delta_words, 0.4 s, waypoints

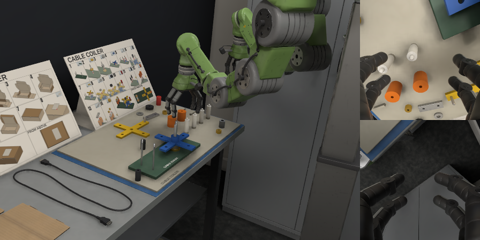R 278 577 1768, 0 100 0, -37 0 93, 40, tips 19 -28 147, 18 28 147, -18 27 146, -18 -28 147. L 56 634 1504, 0 100 0, -84 0 -54, 89, tips 18 52 147, 18 -53 147, -18 -52 147, -18 52 147. Base. Camera 737, 3 41 91, 100 -7 0

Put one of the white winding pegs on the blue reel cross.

R right 0 tipaway 0 open 1t500500500i500501500m500500500r500500500 L right 5 down 3 away 13 ccw 10 close 1t500500500i500499500m500499500r500501500 B500500500
